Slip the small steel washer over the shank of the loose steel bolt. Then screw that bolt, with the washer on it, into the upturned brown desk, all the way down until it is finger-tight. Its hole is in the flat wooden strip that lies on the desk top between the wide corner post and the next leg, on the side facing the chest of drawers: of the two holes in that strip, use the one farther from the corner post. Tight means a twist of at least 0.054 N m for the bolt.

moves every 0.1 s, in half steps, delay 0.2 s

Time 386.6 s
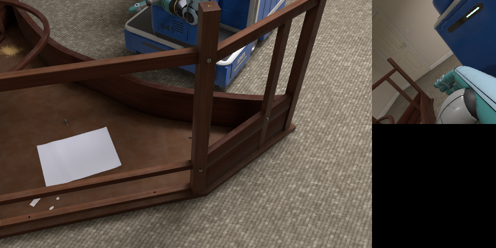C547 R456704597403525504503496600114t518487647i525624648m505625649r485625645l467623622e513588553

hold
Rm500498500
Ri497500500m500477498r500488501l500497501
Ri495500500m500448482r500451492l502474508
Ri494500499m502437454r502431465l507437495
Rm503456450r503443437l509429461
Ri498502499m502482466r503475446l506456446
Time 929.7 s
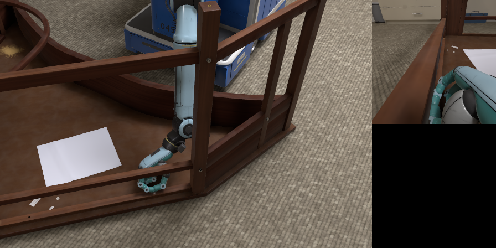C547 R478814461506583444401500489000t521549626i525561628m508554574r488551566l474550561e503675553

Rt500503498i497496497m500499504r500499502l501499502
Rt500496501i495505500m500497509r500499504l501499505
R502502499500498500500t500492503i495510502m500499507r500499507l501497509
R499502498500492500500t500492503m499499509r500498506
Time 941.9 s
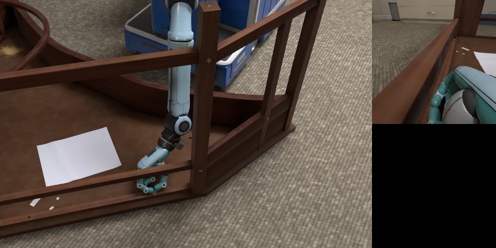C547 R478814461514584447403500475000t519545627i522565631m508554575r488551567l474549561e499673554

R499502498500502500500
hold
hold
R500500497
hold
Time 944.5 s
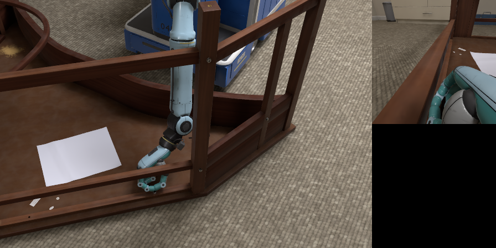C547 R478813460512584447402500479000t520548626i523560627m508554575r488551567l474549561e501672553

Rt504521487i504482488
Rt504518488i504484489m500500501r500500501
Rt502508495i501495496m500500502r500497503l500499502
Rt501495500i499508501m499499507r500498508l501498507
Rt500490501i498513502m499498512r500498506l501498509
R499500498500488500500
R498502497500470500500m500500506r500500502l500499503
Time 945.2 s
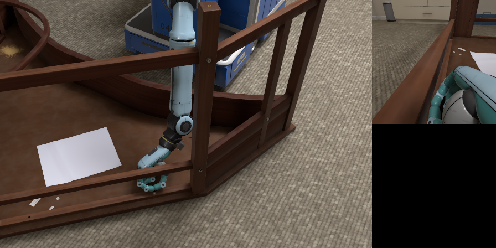C547 R478813460512584447402500479000t521547626i523564628m508552580r488548572l475547565e501672553

R495504497500452500500t500499500r500500502l500499502e453510535
R496506498500442500500r500500502l500500501e445520549
R496506498500440500500r500500503
R497504500499442498500
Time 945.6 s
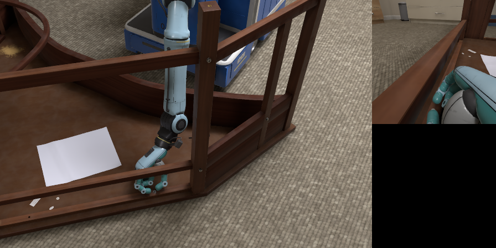C547 R478813460521584450408500462005t520539628i521573630m507552588r489548576l474546571e497672555

R496504501499446498500e448528541
R494504499499448498500t500501501e448516518
R494504499500454500500e453504492
R497502500502462499500e457496481
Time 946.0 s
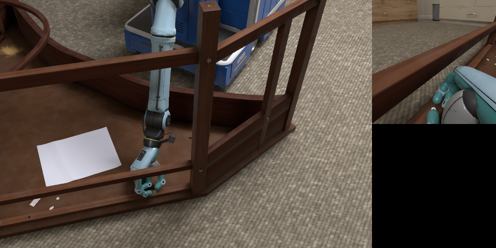C547 R478814460536584459425499434005t520540627i521573630m507552588r489548578l474547571e488676563

R500500500500474497500e471494483
hold
R501500502499494498500
R501500502
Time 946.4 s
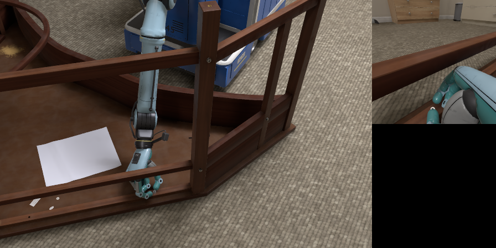C547 R478814460543584468440500420004t520540628i521573630m507552588r489548578l474547571e481677562

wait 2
Rt500502500
Rt500504500i500497500
Rt500504500
Rt500504500
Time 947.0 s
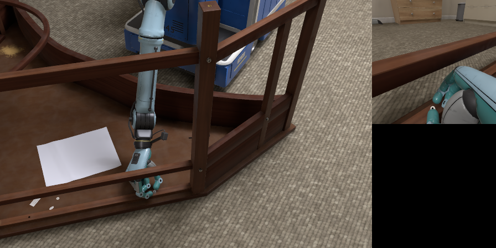C547 R478814460544584468442500419004t520541628i521573630m507552588r489548578l474547571e480677561

Rt500499500i500497500
Rt500498499i500497500
Ri501497500
Ri501496500
hold
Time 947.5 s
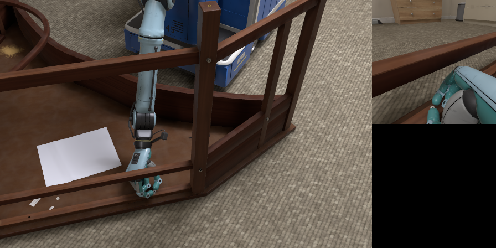C547 R478814460544584468442500419000t520543628i521569630m507552588r489548578l474547571e480677561

Ri500496499
Rt501503499i500499498
Rt501511496i501493495m500500498r500500498l501500498
Rt502518491i503486490m500500496r500500496l501500497
Rt503523487i504481486
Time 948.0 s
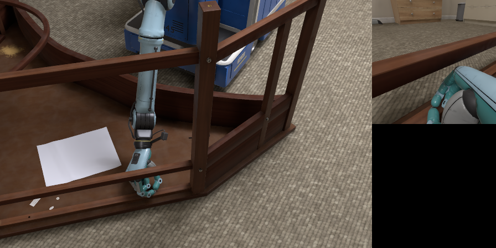C547 R478814460544584468442500419000t521543627i522565629m507552588r489548578l474547571e480677561

R500498500i505480486m500500496r500500497l501500497
Rm500500496r500500497l501501497
R500496500i505479485m500500496r500500497
Rm500500496r499500497l500500497
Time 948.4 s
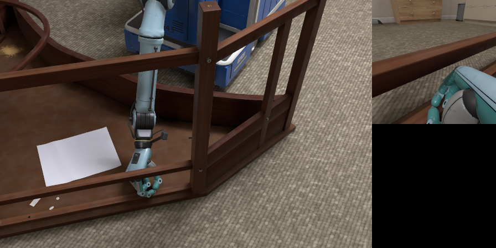C547 R478814460544584468442500419000t520544628i522566630m508552583r489548574l475547567e480676561

Rm500500496r499501497l500500497
hold
Rt504522486i505478485m500501497r500501497l500501498
hold
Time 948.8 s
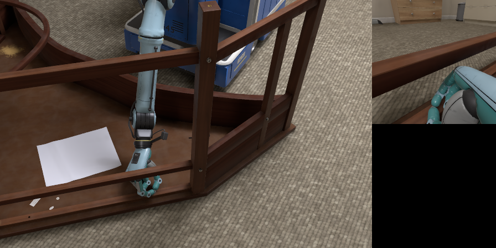C547 R478814460544584468442500419000t520544628i522566630m508552577r488548570l475548563e480676561

hold
R500496500i505478484m500501499r500502499l500501499
R500494500
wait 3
R500492497
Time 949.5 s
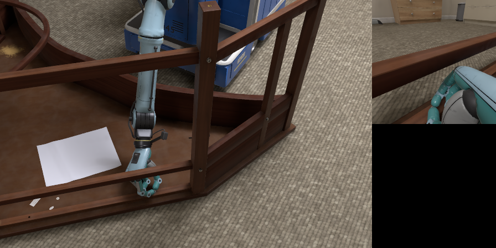C547 R478814460544584468442500419000t520544629i522566631m508554575r488550567l474549561e480676561

hold
hold
R502496499500502500500
R502500499
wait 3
R502500499500502500500
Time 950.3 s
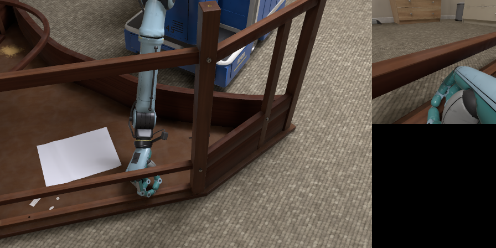C547 R478814460544584468441500419000t520544629i522566631m508554575r488550567l474549561e481676561

R502502499500506500500
R502502499500516500500
R503500500500528500500
R503500500500538500500
R503500500500544500500
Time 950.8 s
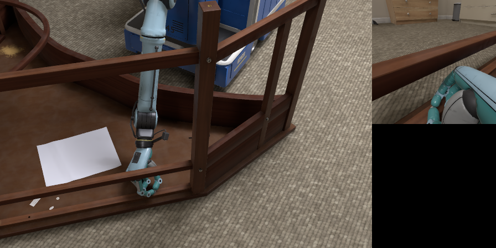C547 R478814460542584465437500422000t520544628i522565631m508554575r488550567l474549561e482676562

R504502502500548500500
R504502502501552502500
R504502502501552502500
R504502502501550502500
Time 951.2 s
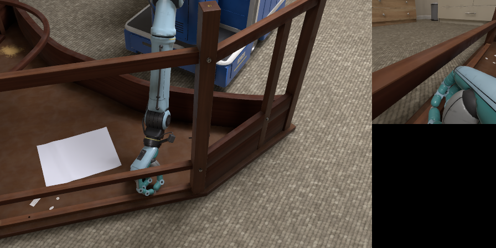C547 R478814460533583455420500441000t519544628i522566631m508554575r488550567l474549561e488676562

R503502500503542500500
R502502499503532500500
R502502499
R499502498501510502500
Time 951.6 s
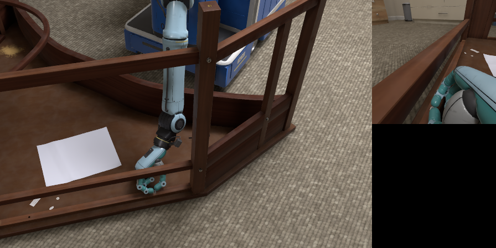C547 R478814460520584449407500464000t518544627i522565631m508554575r488550567l474549561e496674557

R499502498
hold
R499502498500500500500
hold
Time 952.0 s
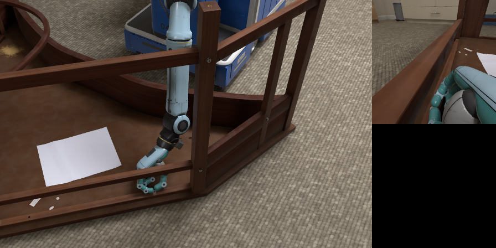C547 R478814460516584448405500470000t518545627i522565631m508554575r488550567l474549561e499673555

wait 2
Rt503511495i502488493
Rt500500501i500499500
Rt500499500i500501500
Rt500499500
Rt500499500i500502500
Rt500498500i500502500
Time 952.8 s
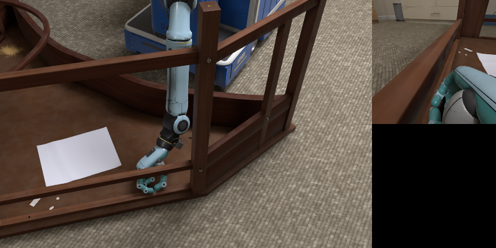C547 R478814460516584448405500470000t518544627i522565631m508554574r488550567l474549561e499673555

Rt501494501i500505500m500500501r500500501l500500501
Rt502489502i499510499m500499506r500498505l501498504
Rt502490502i499509499m500499507r500499504l500499503
Rt501496500m500500507r500497505l501497504
